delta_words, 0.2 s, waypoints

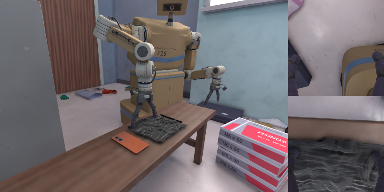R 6 313 634, 1 100 0, 67 0 74, 126, tips 0 -77 145, 0 77 145. L 519 374 1084, -3 100 5, -85 0 -53, 126, tips 0 75 146, 0 -74 147. Camera 646, 0 29 96, 100 -1 0

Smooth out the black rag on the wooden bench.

R left 1 up 23 away 1 tipaway 0t500502502i500498501 L right 0
